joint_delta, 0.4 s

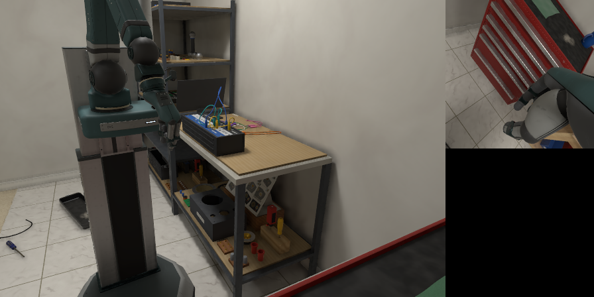R joints -11 0 141 15 0, 403 79 1079, -22 -4 -97, 96 18 -22, 13, tips 15 27 125, 16 66 126, 6 44 74. Torso joints 735. Base. Camera 1126 -152 1339, -82 46 -35, 48 87 0

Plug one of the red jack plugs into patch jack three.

Rt500500500i500500500m500500500 B617500499
